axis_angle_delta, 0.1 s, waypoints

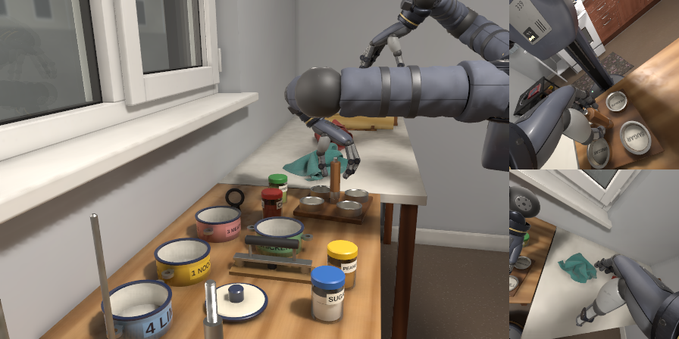R 431 -89 332, 0 0 -100, 100 0 0, 96, tips 15 -12 123, 21 106 124, 4 106 125, -13 107 122, -28 104 102. L 437 163 98, -3 8 -100, 95 30 -1, 38, tips 15 -20 125, 21 -73 125, 4 -73 125, -13 -74 122, -28 -76 109. Camera -39 1083 413, 60 -75 -28, -78 -62 -3

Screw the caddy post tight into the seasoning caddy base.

right position: 0.0 0.0 0.0
left position: 0.1 -0.1 0.2; rotation: 0.35 0.25 0.90 41.5; gripper: 3.7; thumb: 0.0 0.1 0.0; index: 0.0 -0.1 0.0; middle: 0.0 0.0 0.0; ring: 0.0 0.0 0.0; little: 0.0 0.1 0.0
